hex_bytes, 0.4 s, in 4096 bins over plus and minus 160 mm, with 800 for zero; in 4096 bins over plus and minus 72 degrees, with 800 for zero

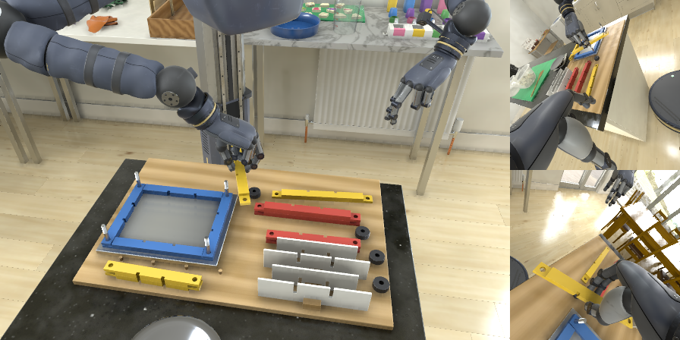R -40 529 684, 1 100 0, 99 -1 10, 14, tips 15 32 124, 24 61 125, 6 61 125, -10 43 56, -20 38 54. L 348 489 830, 0 100 0, 86 0 52, 96, tips 15 12 123, 24 -105 124, 6 -106 125, -10 -40 67, -21 -39 60. Base. Camera 635, -1 62 78, 100 2 0

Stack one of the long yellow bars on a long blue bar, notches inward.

85A55B7FA7F380B4AAFFF800800800800800800800800800800800800800800800800800800800800800000800800800800800800800800800800800800800800800800800800
